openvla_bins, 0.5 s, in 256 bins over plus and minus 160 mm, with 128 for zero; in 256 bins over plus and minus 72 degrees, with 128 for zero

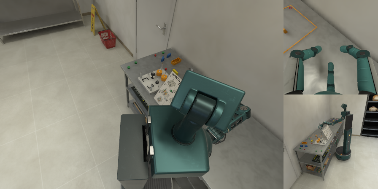R 674 64 1083, 39 -1 92, 71 64 -30, 59, tips 0 -38 153, 33 19 152, -33 19 152. Base. Camera 1005, 3 -61 -79

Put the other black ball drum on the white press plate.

45 113 153 128 81 186 102 128 128 128 128 128 128 128 128 128 128 128 128
